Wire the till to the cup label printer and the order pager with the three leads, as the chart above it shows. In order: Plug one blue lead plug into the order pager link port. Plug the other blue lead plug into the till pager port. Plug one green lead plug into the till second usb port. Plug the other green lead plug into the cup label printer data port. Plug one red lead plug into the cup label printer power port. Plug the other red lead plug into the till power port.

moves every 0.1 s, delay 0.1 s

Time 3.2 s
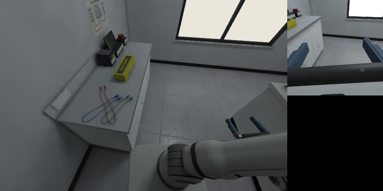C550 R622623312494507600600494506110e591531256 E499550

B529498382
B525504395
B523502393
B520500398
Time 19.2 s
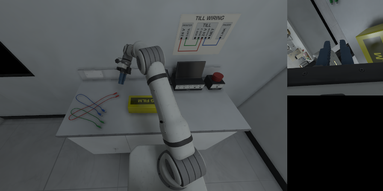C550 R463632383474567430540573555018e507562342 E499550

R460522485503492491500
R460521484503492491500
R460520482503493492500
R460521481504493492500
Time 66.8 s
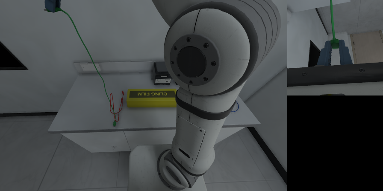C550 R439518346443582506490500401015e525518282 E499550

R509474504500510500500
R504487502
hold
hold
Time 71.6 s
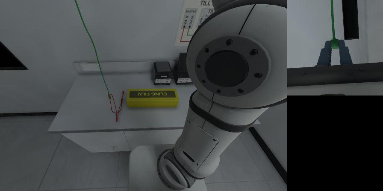C550 R451468350423542548447500415015e531517276 E499550

hold
hold
hold
hold
R498490500502500503500
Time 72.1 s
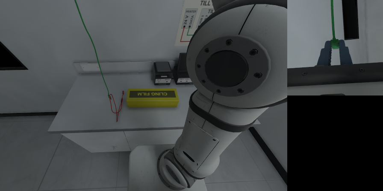C550 R451468350423542548447500415015e531517276 E499550

R496479500504500507500
R497467500507501511500
R500460499509502513500
R502465499508502512500
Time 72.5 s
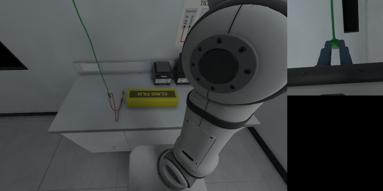C550 R450460350420532551447500416015e530517277 E499550

R503476500505502509500
R503487500
hold
R500499500501500500500
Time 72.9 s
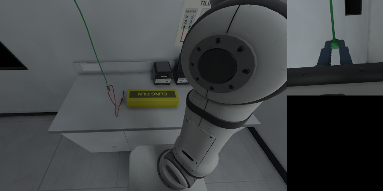C550 R451449350418517555444500417015e529517278 E499550

hold
R500500500
hold
hold
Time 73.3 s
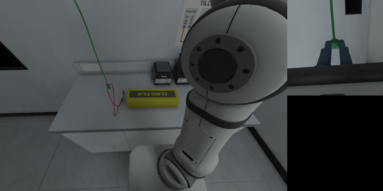C550 R451449350418517555444500417015e530517278 E499550

hold
hold
hold
hold
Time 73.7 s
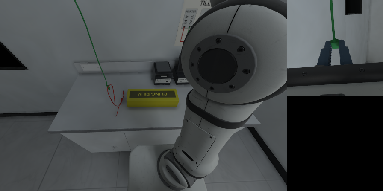C550 R451449350418517555444500417015e530517278 E499550

hold
hold
hold
hold
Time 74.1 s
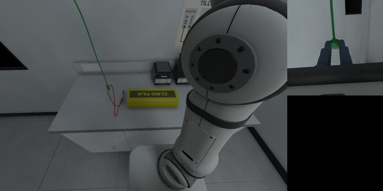C550 R451449350418517555444500417015e530517278 E499550

R508508501498502498500
R517518502496504495500
R527528502494506492500
R533537504492508490500
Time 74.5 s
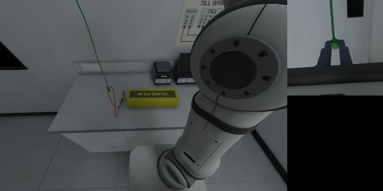C550 R453452350420520556443500418015e533516274 E499550

R536541505491508489500
R538541504491508489500
R538540503491509490500
R537540503491509490500
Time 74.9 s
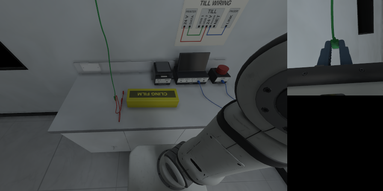C550 R469470352431539561433499425015e541516263 E499550

R537540503491508491500
R537539503491508491500
R538539501491508492500
R537539501491508492500
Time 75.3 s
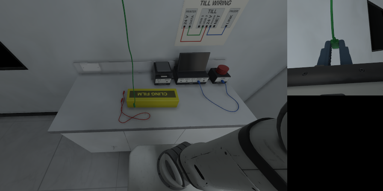C550 R485487354445555563425500434015e545516253 E499550

R537539501492508493500
R537538501492508494500
R538538500492507494500
R538537501493506495500
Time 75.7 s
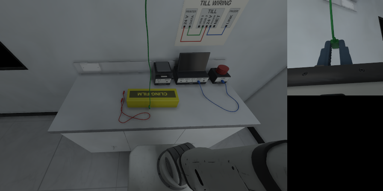C550 R501504354458568561418500443015e545518245 E499550

R538536501493506496500
R539535501494506496500
R539535501494505496500
R537534500495505496500
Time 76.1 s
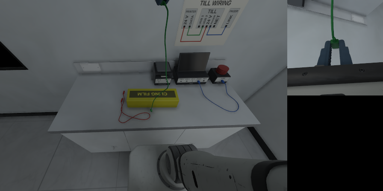C550 R518520354468576557413499451015e541519239 E499550

R530527500496504497500
R521518500497503498500
R511509501
hold
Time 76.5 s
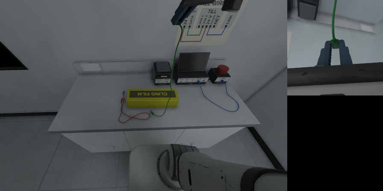C550 R531532354474580553410500456015e537519237 E499550

hold
hold
hold
hold
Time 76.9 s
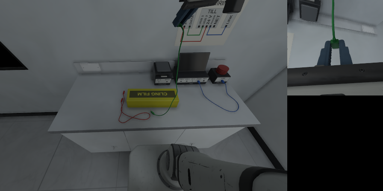C550 R532532355474581553410500456015e537519237 E499550

hold
hold
hold
hold
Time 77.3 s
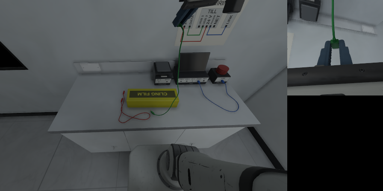C550 R532532355474581553410500456015e537519237 E499550

hold
hold
hold
hold
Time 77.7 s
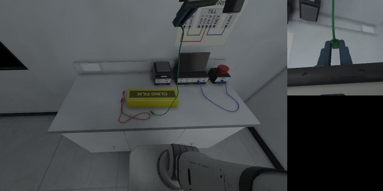C550 R532532355474581553410500456015e537519237 E499550

hold
hold
hold
R497507508
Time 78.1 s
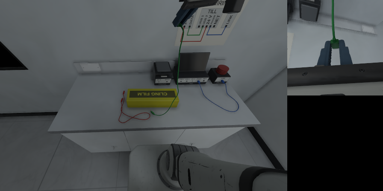C550 R532532355474581553410500456015e537519237 E499550

R495516518499500500500
R498526531498501499500
R503531538499502499500
R515531539499503500500
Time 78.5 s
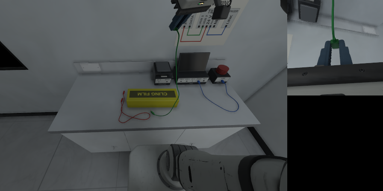C550 R531537360474581552410500456015e538518243 E499550

R529526535499505500500
R542517528500507499500
R549509521500507499500
R553504513500507500500
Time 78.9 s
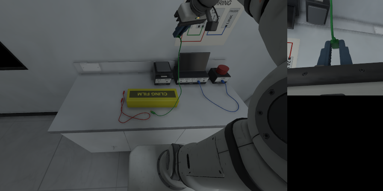C550 R542550377479583552407500463015e538516255 E499550

R556501510500508500500
R557499505500508499500
R557498502500507499500
R557498499501507499500
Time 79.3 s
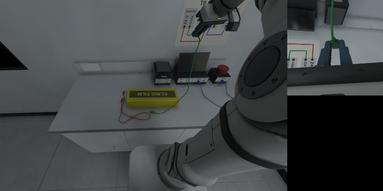C550 R566551382484583554404499473015e540516265 E499550

R556498497501507500500
R556497494501507500500
R556498493500506499500
R555498491500506499500
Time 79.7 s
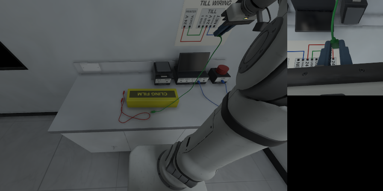C550 R590550381489582556402499483015e545516272 E499550

R555497489501506500500
R555497487501506500500
R555498486501506499500
R554498486500506499500
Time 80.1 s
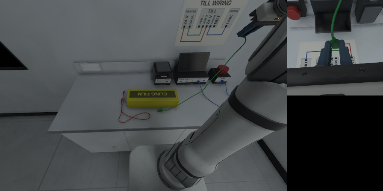C550 R615549376494582558400499491015e553517278 E499550

R554497486500506500500
R554497486501506500500
R554497486501506500500
R554497486501506499500
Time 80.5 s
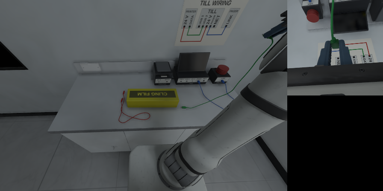C550 R638548370499581559400499500015e564520282 E499550

R554499487501506499500
R554504488501506500500
R552510490501506500500
R543523497501505499500
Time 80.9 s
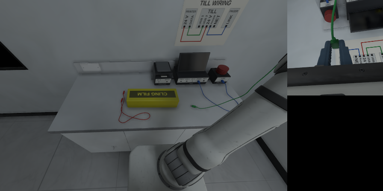C550 R662548364504580559400499508015e580527287 E499550

R529536504500504499500
R507544512
R490547518
R477546520499499500500
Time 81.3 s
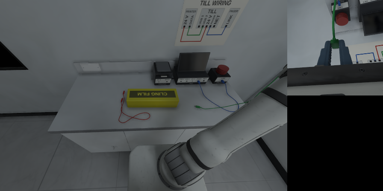C550 R674563365508580559401500514015e587531289 E499550

R473544520
R472543519499498500500
R470542519499498500500
R469542519499498500500
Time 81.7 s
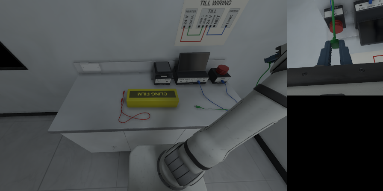C550 R665580373507581559401500513015e581528291 E499550

R468541518499498500500
R467541517500498500500
R466540517500498501500
R465539516499497501500
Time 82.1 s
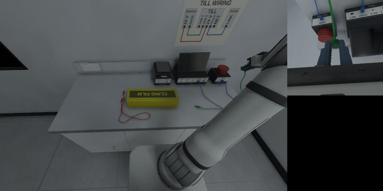C550 R652598381506581558400500509015e576527293 E499550

R464538516499497500500
R463538515500498500500
R462537514500498500500
R461537513500497500500
